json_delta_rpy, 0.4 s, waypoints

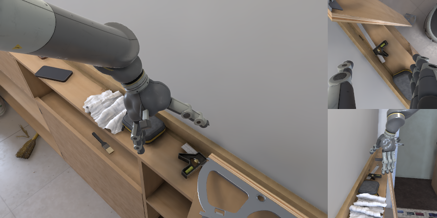R 97 613 142, 28 31 -91, -59 -70 -42, 152, tips 0 -93 176, 30 90 178, 0 90 178, -30 90 178. Camera 433 315 683, -54 45 -71, 64 77 0

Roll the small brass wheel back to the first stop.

{"done": true}
